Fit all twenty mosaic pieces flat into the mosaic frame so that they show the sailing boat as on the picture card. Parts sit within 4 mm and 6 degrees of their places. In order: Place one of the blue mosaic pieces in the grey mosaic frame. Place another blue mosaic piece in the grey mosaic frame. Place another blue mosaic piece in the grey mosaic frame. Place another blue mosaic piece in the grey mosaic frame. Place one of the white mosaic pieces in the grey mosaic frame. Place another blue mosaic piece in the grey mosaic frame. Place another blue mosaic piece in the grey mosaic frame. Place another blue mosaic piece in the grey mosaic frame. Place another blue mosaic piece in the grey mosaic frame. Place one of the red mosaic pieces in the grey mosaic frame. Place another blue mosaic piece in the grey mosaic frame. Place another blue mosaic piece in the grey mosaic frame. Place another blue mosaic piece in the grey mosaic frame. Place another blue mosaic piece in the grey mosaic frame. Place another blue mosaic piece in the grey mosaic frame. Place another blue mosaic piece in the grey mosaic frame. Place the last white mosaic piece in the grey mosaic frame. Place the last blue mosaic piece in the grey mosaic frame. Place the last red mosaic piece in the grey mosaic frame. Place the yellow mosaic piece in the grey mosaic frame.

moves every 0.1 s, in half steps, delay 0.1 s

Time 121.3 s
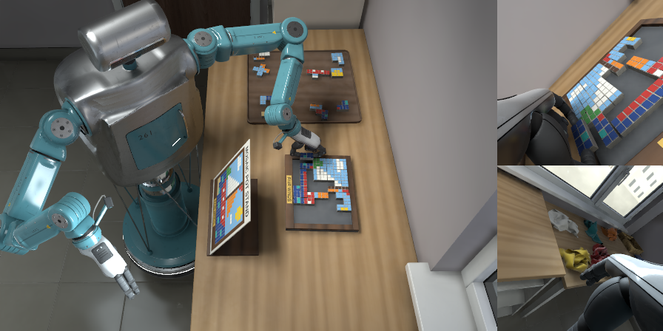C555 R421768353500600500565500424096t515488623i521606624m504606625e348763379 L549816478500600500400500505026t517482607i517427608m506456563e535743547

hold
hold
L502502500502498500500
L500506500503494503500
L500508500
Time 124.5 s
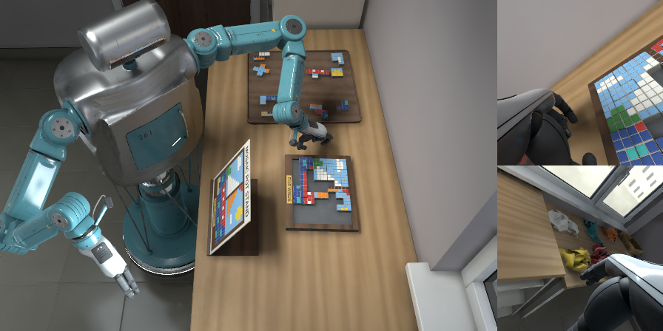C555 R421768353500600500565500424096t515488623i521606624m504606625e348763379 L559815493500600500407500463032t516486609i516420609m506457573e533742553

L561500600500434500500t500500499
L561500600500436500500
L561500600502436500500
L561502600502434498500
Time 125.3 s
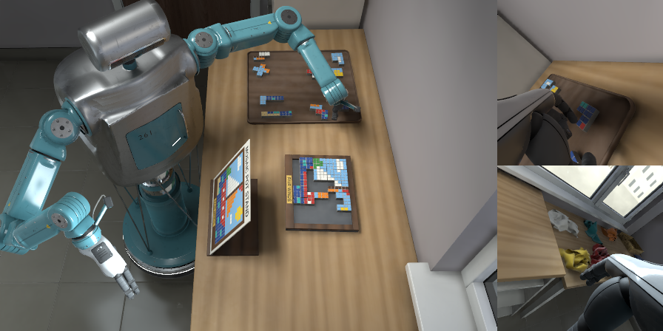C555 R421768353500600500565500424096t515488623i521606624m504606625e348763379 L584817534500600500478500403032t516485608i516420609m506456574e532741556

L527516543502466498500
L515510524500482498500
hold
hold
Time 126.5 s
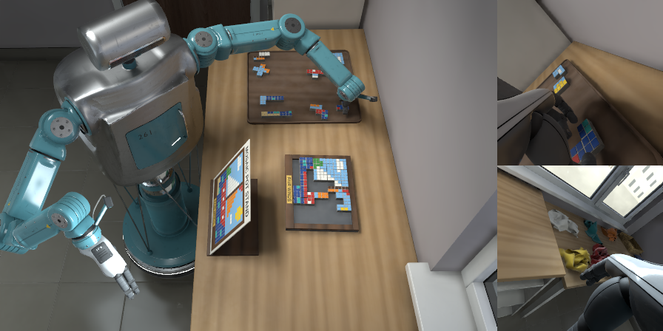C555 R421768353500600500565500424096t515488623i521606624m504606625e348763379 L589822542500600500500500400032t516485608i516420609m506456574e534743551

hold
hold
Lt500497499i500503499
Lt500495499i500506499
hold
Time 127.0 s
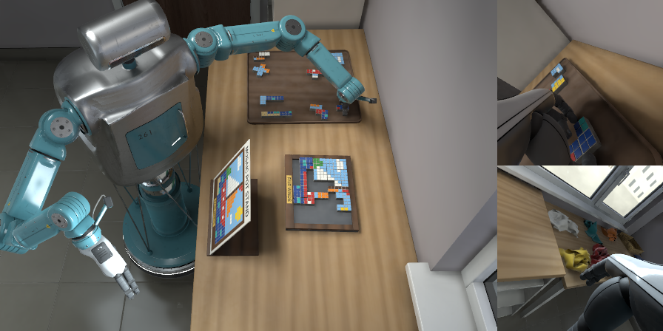C555 R421768353500600500565500424096t515488623i521606624m504606625e348763379 L589823542500600500500500400030t516484607i516422608m506456574e534744551

Lt500496499
Lt500498499i500502499
Lt501495499i501506498m500500498
Lt501491498i502509497m500500497
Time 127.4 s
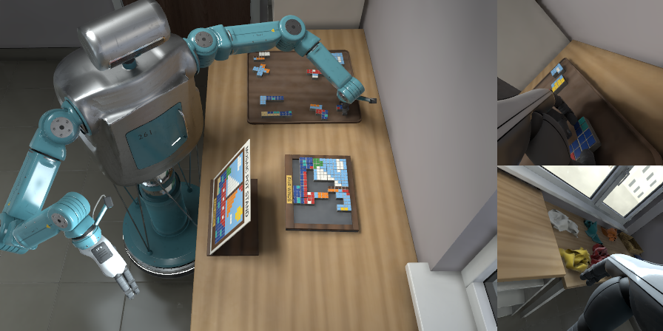C555 R421768353500600500565500424096t515488623i521606624m504606625e348763379 L589823542500600500500500400026t516482606i516425608m506456574e534744551

Lt501490498i502510497m500500497
L500496500m500500497
L500472500i501510497m500500497
L498450498500502500500t501490498m500500497
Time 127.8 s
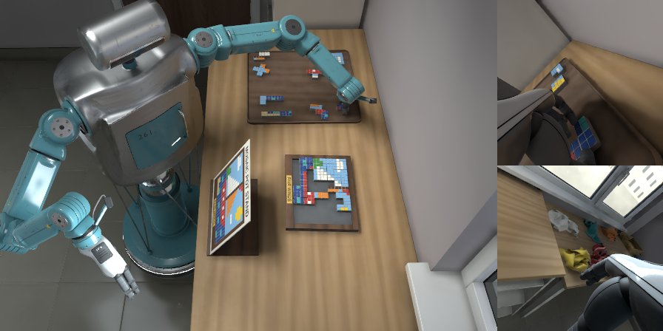C555 R421768353500600500565500424096t515488623i521606624m504606625e348763379 L589822542500600500500500400025t516481607i517426607m506456570e533743552

L493450486500514500500m500500497
L486462470500530500500
L476476443500552500500m500500497
L465484418500570500500
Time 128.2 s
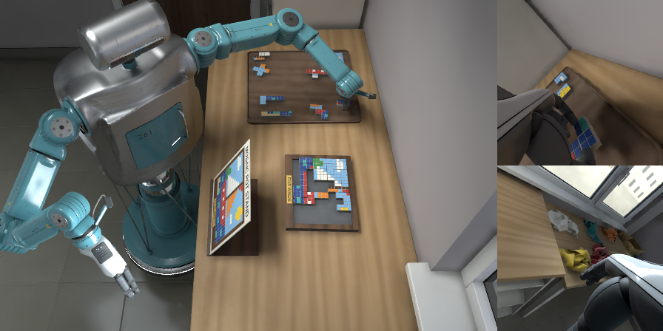C555 R421768353500600500565500424096t515488623i521606624m504606625e348763379 L587813538500600500484501401025t517481607i516426607m506456567e531739558

L459492400500578500500t500490497m500500497
L456498394500580502500
L454502393500582502500
L454502393498582502500m500499499
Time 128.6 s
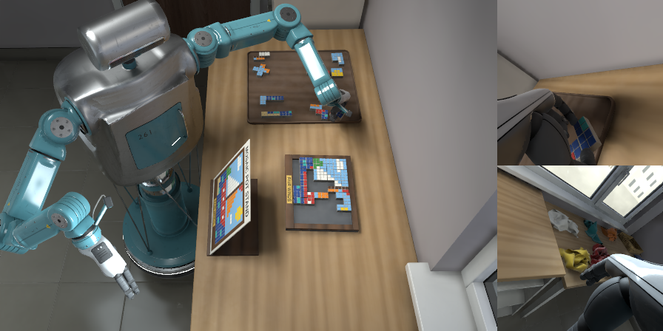C555 R421768353500600500565500424096t515488623i521606624m504606625e348763379 L579811517500600501433501426025t516481607i516426607m506456564e530739559

L454500393498582502500
L454500393500582500500
L454500393500582500500e510500482
L454500393498580502500
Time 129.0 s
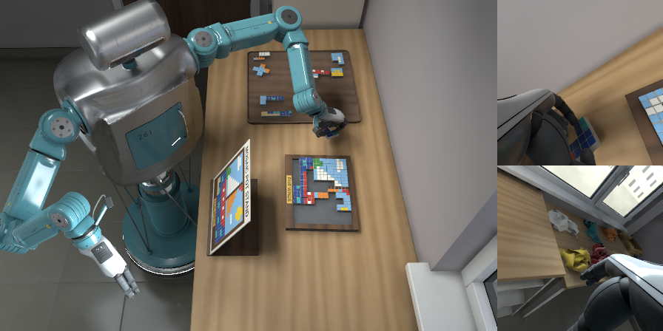C555 R421768353500600500565500424096t515488623i521606624m504606625e348763379 L569812495500600501403501477025t516481607i516426607m506455563e532740556

L454498393498580502500
L454500395500582502500
L456502394500582500500
L456502394498582500500
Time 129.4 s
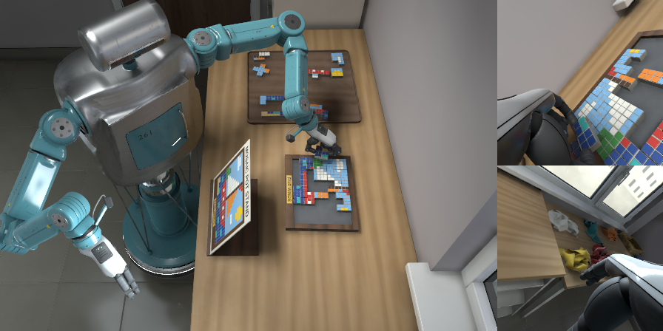C555 R421768353500600500565500424096t515488623i521606624m504606625e348763379 L559812472500600501407500536025t516481607i516426607m506455563e535741550

L456500394498580502500
L456500394500580502500e518500440
L456504394500582502500e518496430
L456508394498582502500
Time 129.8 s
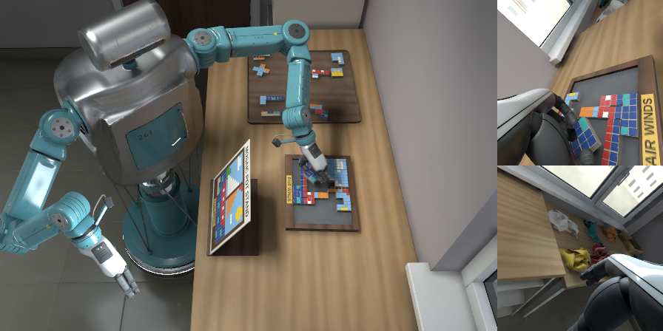C555 R421768353500600500565500424096t515488623i521606624m504606625e348763379 L550812449500600501443499582025t516481607i516426607m506455563e538742537

L461516403500578502500
L468520417500570502500
L479516440498552502500
L486510462496534499500
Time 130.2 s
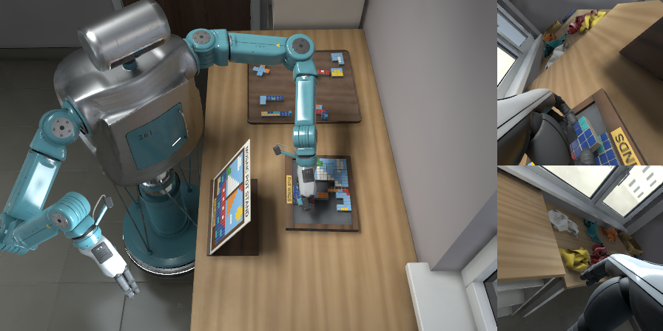C555 R421768353500600500565500424096t515488623i521606624m504606625e348763379 L542815430500600501494499600025t516481607i516426607m506455563e540743521

L493506484498516500500
hold
L500500500500500500500
L500500500
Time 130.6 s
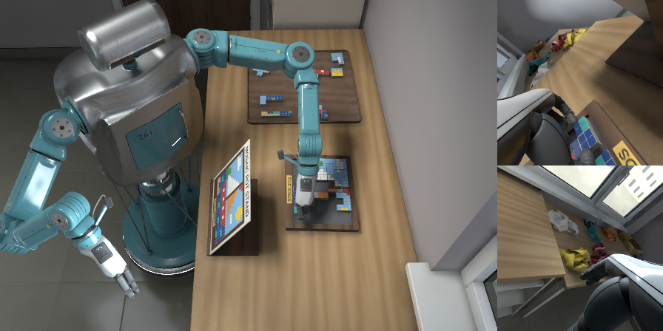C555 R421768353500600500565500424096t515488623i521606624m504606625e348763379 L540816427500600500505500600025t516481607i516426607m506455563e539744518

hold
L502502500
L503504503502498502500
L503506503
L502506500
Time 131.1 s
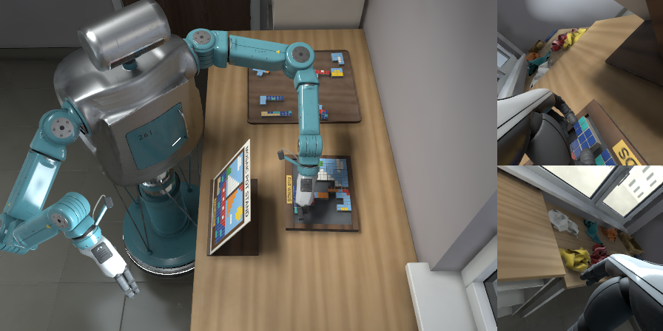C555 R421768353500600500565500424096t515488623i521606624m504606625e348763379 L541817427499600501504499600025t516481607i516426607m506455563e539744518

L500508500
L500508500
L500508502
L499508504
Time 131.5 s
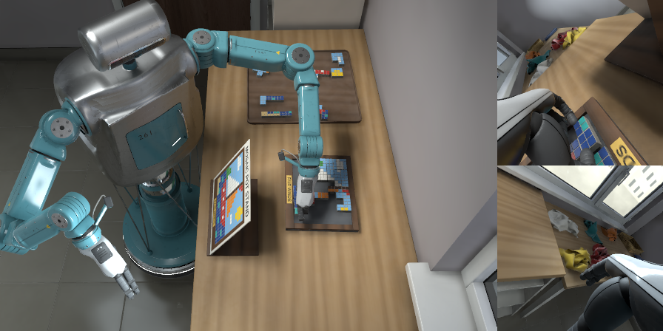C555 R421768353500600500565500424096t515488623i521606624m504606625e348763379 L541819427499600501504499600025t516481607i516426607m506455563e539745518

L499506506
hold
hold
hold
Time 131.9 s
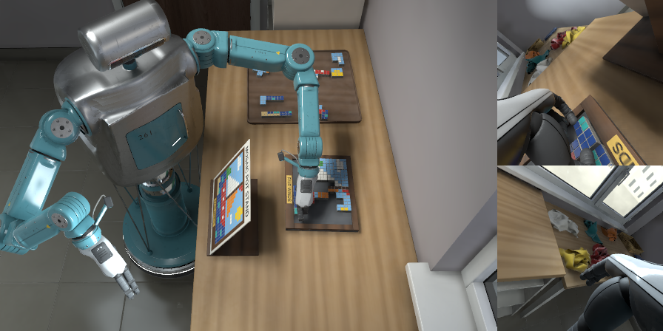C555 R421768353500600500565500424096t515488623i521606624m504606625e348763379 L541820428499600501504499600025t516481607i516425608m506455563e539746519

L502502500t500495499i501505499
Lt500501500i500501500
L500502500i500499500
Lt500502500i500498500
Lt499502501
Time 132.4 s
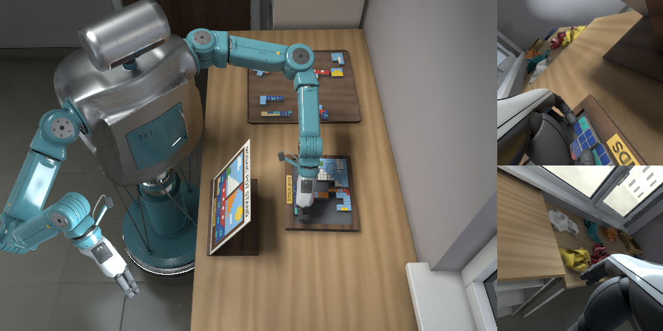C555 R421768353500600500565500424096t515488623i521606624m504606625e348763379 L541820428499600501504499600027t516482607i516424608m506455563e539746519

Lt499503502i499498500
Lt499504503
hold
Lt500504502
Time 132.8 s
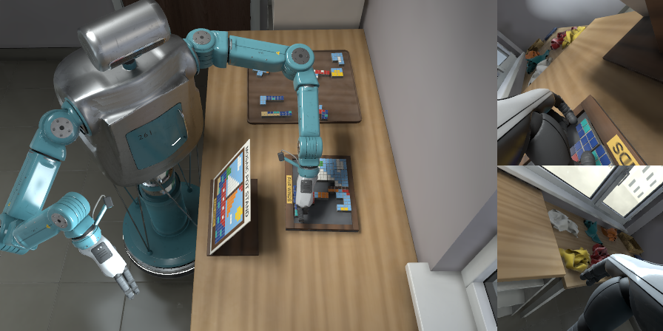C555 R421768353500600500565500424096t515488623i521606624m504606625e348763379 L541819428499600501504500600030t515484608i516422608m506455563e539746518

hold
L500504502
L500502502t500503502
L502494502
L502482502
L502478509500496500500t501501500i500499501m500500501
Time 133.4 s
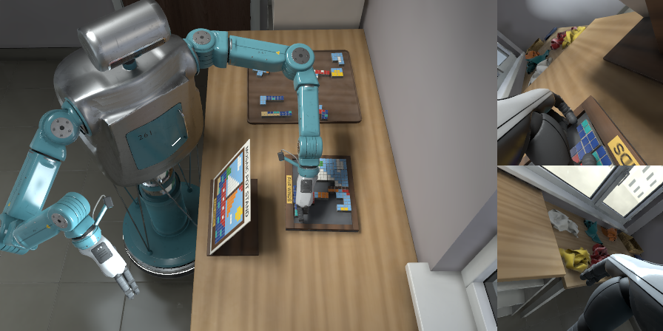C555 R421768353500600500565500424096t515488623i521606624m504606625e348763379 L541818428499600501504499600033t515487610i516422608m506455563e539745519

L505482524500488500500t501499498m500501505e502480525
L513488550500476500500t500498498m500500506
L522492583498464500500m500500506
L527496607498458500500m500500506
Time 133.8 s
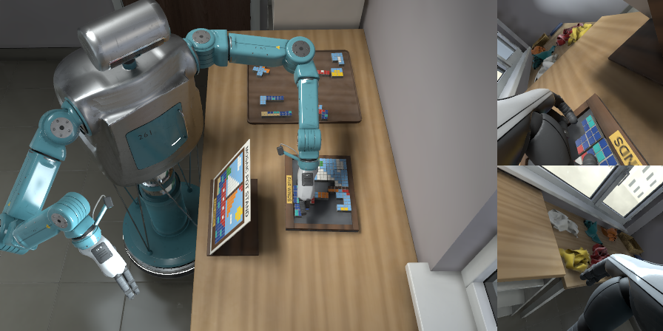C555 R421768353500600500565500424096t515488623i521606624m504606625e348763379 L543815436499600501491499600032t516486609i516421609m506456568e539741530

L529498617500456498500m500501505
L530500620500454498500
L532502622500452500500m500500502
L533500624500454502500
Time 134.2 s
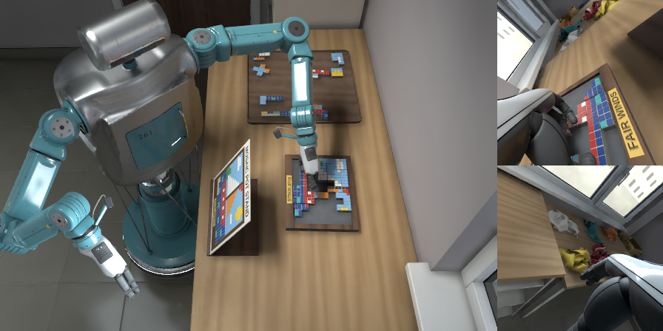C555 R421768353500600500565500424096t515488623i521606624m504606625e348763379 L549815460501600500459501591032t516485608i516421609m506457574e533740553

L532500622502454500500
L532500622502454500500
L532502622502454500500
L531502624500454500500e445482570
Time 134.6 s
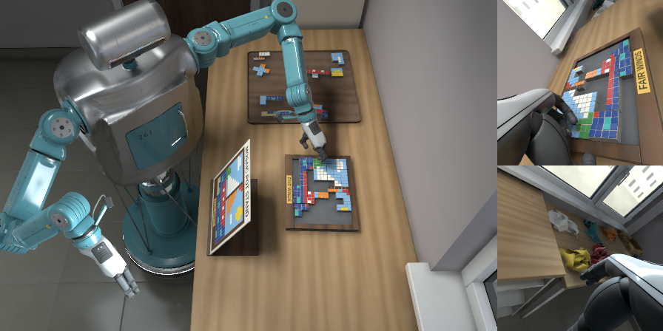C555 R421768353500600500565500424096t515488623i521606624m504606625e348763379 L556814486500600500431500572032t515485608i516421609m506456574e523735571

L532500622500454500500e441484562
L532502622500454500500e443486553
L534508622502454500500e449488542
L531514616502456500500
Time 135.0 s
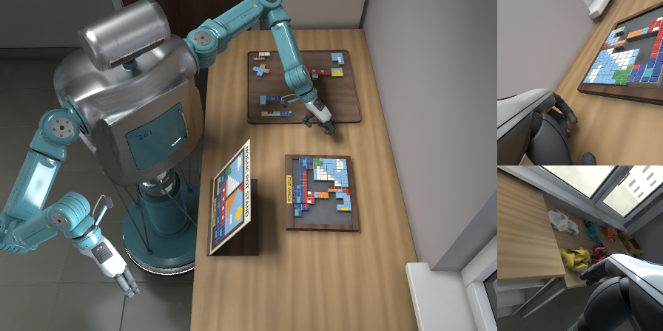C555 R421768353500600500565500424096t515488623i521606624m504606625e348763379 L563815513500600500411500545032t515485608i516421609m506456574e510732582

L528520603500458500500
L520522583500464500500
L514518555502476500500
L508510528502486500500
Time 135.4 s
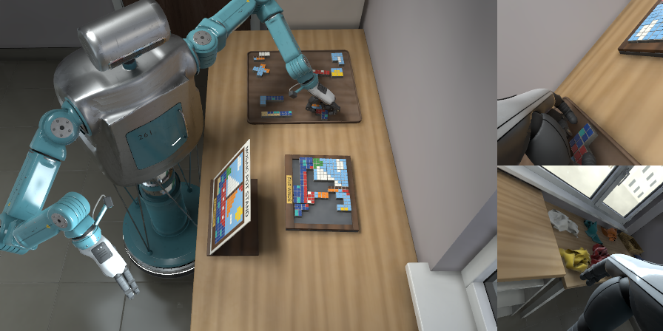C555 R421768353500600500565500424096t515488623i521606624m504606625e348763379 L568819532500600499402500519032t515485608i516421609m506456574e505731586

L504504511
hold
hold
hold
L498506498
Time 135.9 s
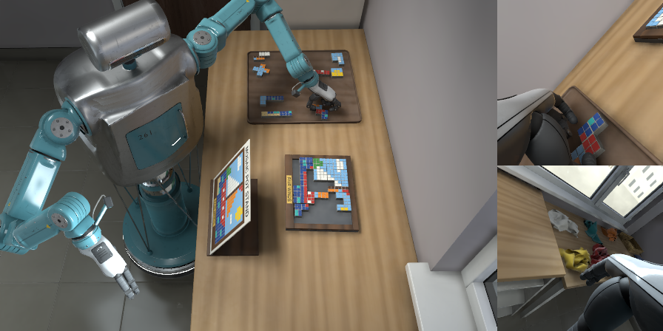C555 R421768353500600500565500424096t515488623i521606624m504606625e348763379 L569820535500600500401500515032t515485608i516421609m506456574e505731586

L498510498
L500516500
L500518502
hold
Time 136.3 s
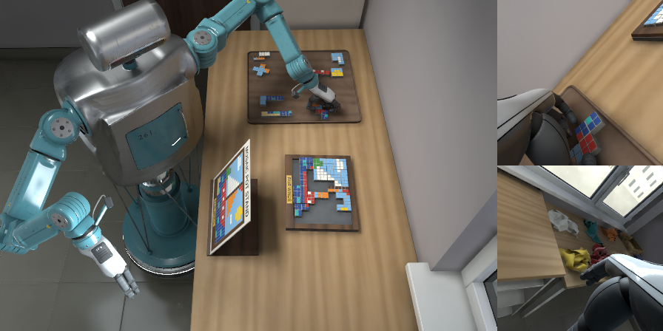C555 R421768353500600500565500424096t515488623i521606624m504606625e348763379 L568822535500600500401500515032t515485608i516421609m506456574e507732585

L500504500
hold
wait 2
Lt501496498i501505499
hold
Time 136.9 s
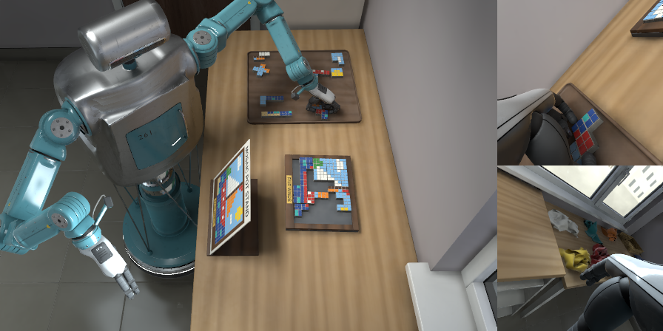C555 R421768353500600500565500424096t515488623i521606624m504606625e348763379 L568823535500600500401500515031t516484608i516422609m506456574e507732585

hold
Lt500499499i500501499
Lt500496499i500504498m500500499
Lt500492498i501508497m500500497
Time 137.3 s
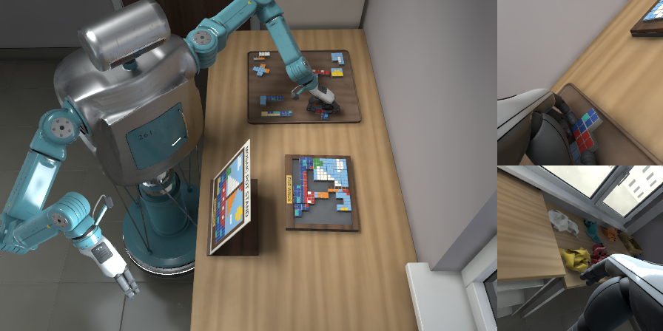C555 R421768353500600500565500424096t515488623i521606624m504606625e348763379 L568823535500600500401500515027t516482607i516425607m506456574e507732585

Lt501489498i502511497
Lm500500497
L500484498m500500497
L500458498i501510497m500500497
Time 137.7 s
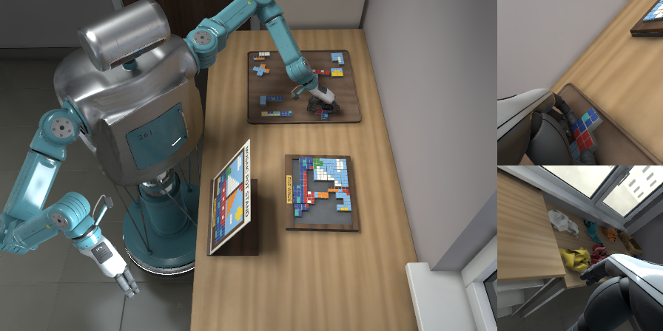C555 R421768353500600500565500424096t515488623i521606624m504606625e348763379 L569822535500600500401500515025t516481607i517426607m506456570e507732585

L497448493500504500500m500500497
L495456478500512500500m500500497
L493470449500524500500
L488480417500536500500t500489497m500500497
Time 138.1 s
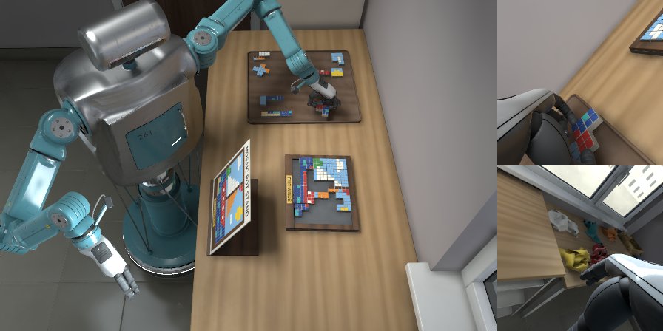C555 R421768353500600500565500424096t515488623i521606624m504606625e348763379 L568813530500600500403500524025t517481607i517426607m506456567e505729586

L484488392500542500500e538512476
L480494381500546500500m500500497
L481498377500546500500
L481500377500546500500
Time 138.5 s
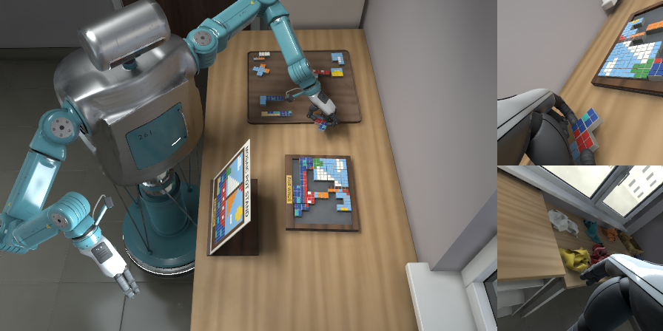C555 R421768353500600500565500424096t515488623i521606624m504606625e348763379 L564811505500600501416500553025t516481607i517426607m506456564e515732578

L481500375498546500500
L481500377498548500500
L479500376500548502500
L481500377500546500500
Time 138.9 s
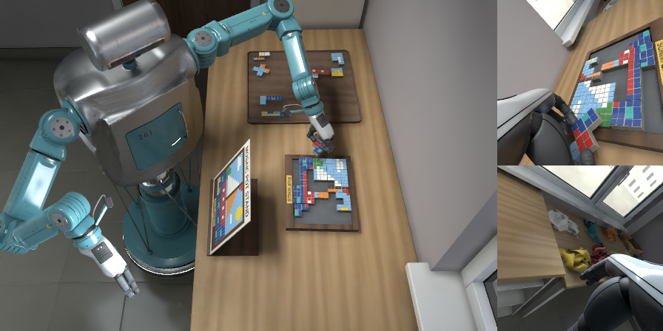C555 R421768353500600500565500424096t515488623i521606624m504606625e348763379 L560812479500600500439500579025t516481607i517426607m506456563e527737564

L481498375500546500500
L481498377500546500500e543514401
L481500377498546500500e536512393
L481506377498546500500e530512388
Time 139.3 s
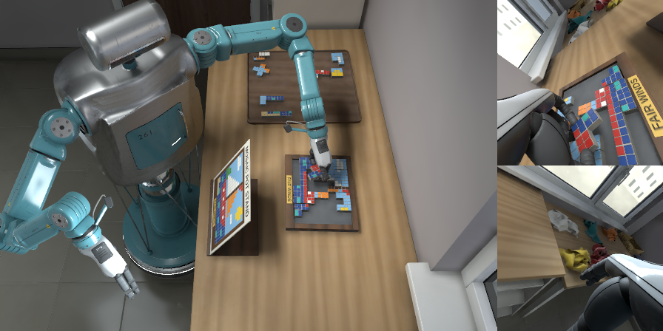C555 R421768353500600500565500424096t515488623i521606624m504606625e348763379 L556812453500600500469500595025t516481607i517426607m506456563e537741543

L481514383500546500500
L485518394498544500500
L488516417498536500500
L490514446498524498500
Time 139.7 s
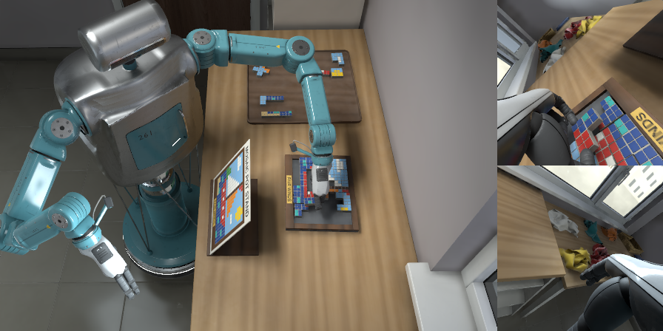C555 R421768353500600500565500424096t515488623i521606624m504606625e348763379 L552815431499600500499500600025t516481607i517426607m506456563e539745521

L494510472498514498500
hold
hold
L500498500
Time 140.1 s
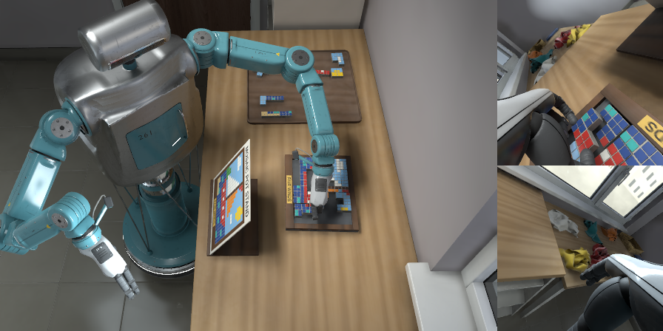C555 R421768353500600500565500424096t515488623i521606624m504606625e348763379 L552817427500600500505500600025t516481607i517426607m506456563e539747517

hold
hold
L500502498502498498500
L502504498503496497500
L500506498
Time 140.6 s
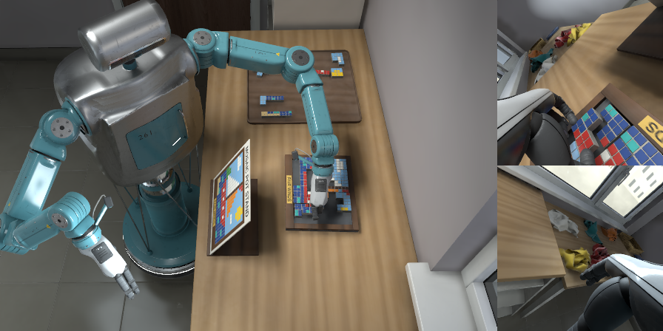C555 R421768353500600500565500424096t515488623i521606624m504606625e348763379 L552817427501600501504499600025t516481607i517426607m506456563e539747517

L500508500
L500510502
L500510502
L498508502
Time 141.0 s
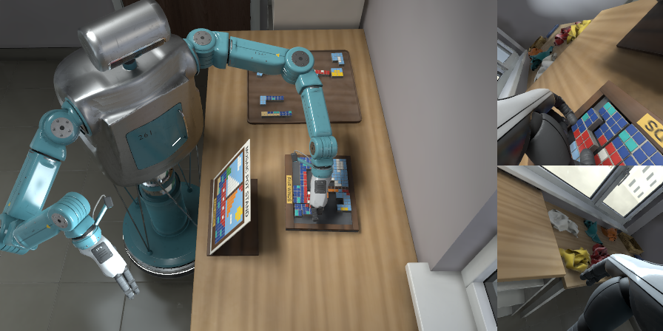C555 R421768353500600500565500424096t515488623i521606624m504606625e348763379 L552819427502600501503499600025t516481607i517426607m506456563e539748516

L495506503
hold
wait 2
L500500500t501495499i501505499m500499500
Lt500499500i500501500m500501500
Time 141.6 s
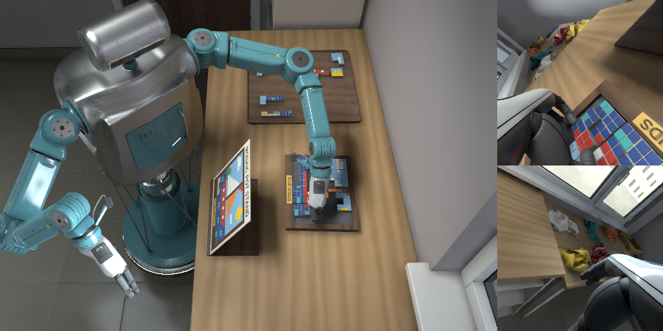C555 R421768353500600500565500424096t515488623i521606624m504606625e348763379 L551820427502600501503499600025t516481607i517426608m506456563e539748517

Lt500501500i500499500m500501500
L500500500t499502500i500498500m500501500
Lt499503501i500498500
Lt499503502i499498500m500499500
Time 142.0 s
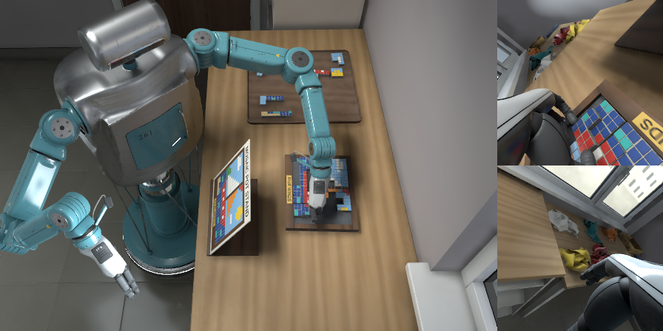C555 R421768353500600500565500424096t515488623i521606624m504606625e348763379 L551820427502600501503499600028t516483607i517424608m506457563e539748517

Lt500502501i499498501m500500505
hold
Li500499500
L500500500t500501500
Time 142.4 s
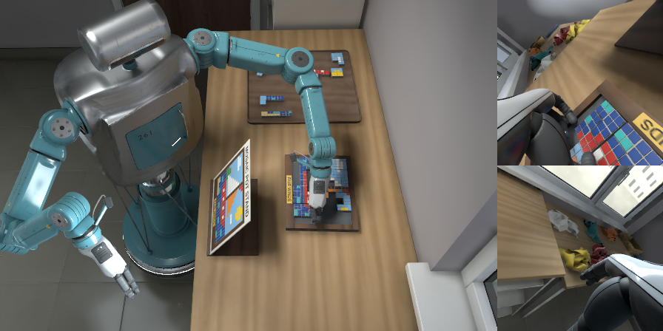C555 R421768353500600500565500424096t515488623i521606624m504606625e348763379 L551820427502600501503499600030t515484608i516422609m506457568e539748517

L500490500
L500476500
L500474500m500500503
Lm500500504
